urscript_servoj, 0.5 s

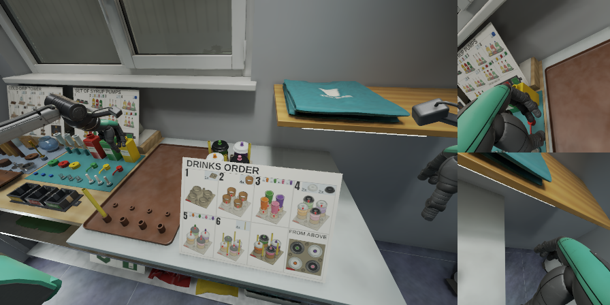R joints 55 67 -30 133 55 -108 70, 426 -284 295, 0 0 -100, 89 -46 0, 96, tips 15 -12 123, 21 106 124, 4 106 125, -13 107 122, -28 104 102. L joints 57 87 -50 89 70 -59 30, 507 568 212, 1 1 -100, -91 -42 -1, 20, tips 15 -29 124, 24 -64 125, 6 -65 125, -10 -40 66, -22 -40 59. Torso joints 284. Base. Camera 124 25 554, 77 23 -59, 27 -96 -2
servoj([0.9595, 1.1762, -0.5200, 2.3146, 0.9650, -1.8856, 1.2271]) # right
rq_move(0) # right
set_thumb([0.015, -0.012, 0.123]) # right
set_index([0.021, 0.106, 0.124]) # right
set_middle([0.004, 0.106, 0.125]) # right
set_ring([-0.013, 0.107, 0.122]) # right
set_little([-0.028, 0.104, 0.102]) # right
servoj([0.9976, 1.5187, -0.8781, 1.5476, 1.2155, -1.0246, 0.5301]) # left
rq_move(201) # left
set_thumb([0.015, -0.029, 0.124]) # left
set_index([0.024, -0.064, 0.125]) # left
set_middle([0.006, -0.065, 0.125]) # left
set_ring([-0.010, -0.040, 0.066]) # left
set_little([-0.022, -0.040, 0.059]) # left
set_torso([0.284])
set_base([0.000, 0.000, 0.0000])

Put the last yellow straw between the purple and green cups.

servoj([0.9589, 1.1763, -0.5206, 2.3146, 0.9636, -1.8850, 1.2269]) # right
servoj([1.0247, 2.0245, -1.1438, 1.9272, 1.5278, -0.7155, 0.3662]) # left
rq_move(200) # left
set_ring([-0.010, -0.040, 0.065]) # left
